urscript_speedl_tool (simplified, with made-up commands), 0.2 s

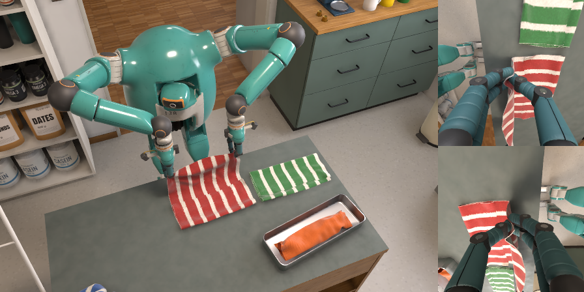R -186 1123 840, 2 100 -5, -32 6 95, 0, tips 0 -3 146, 12 4 147, -12 4 147. L 56 1122 937, 2 100 -5, 33 -6 -94, 0, tips 0 3 146, 12 -4 147, -12 -5 147. Base. Camera 2101, -1 76 66, 100 1 0

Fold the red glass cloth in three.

right: speedl(in_tool([-0.004, -0.088, -0.002, -0.17, 0.00, 0.00]), a=5)
right: rq_move(255)
right: set_thumb([0.000, 0.000, 0.000])
right: set_index([0.000, 0.000, 0.000])
right: set_middle([0.000, 0.000, 0.000])
left: speedl(in_tool([0.003, 0.089, 0.001, 0.15, -0.01, 0.00]), a=5)
left: rq_move(255)
left: set_thumb([0.000, 0.000, 0.000])
left: set_index([0.000, 0.000, 0.000])
left: set_middle([0.000, 0.000, 0.000])
set_base([0.000, 0.000, 0.00])
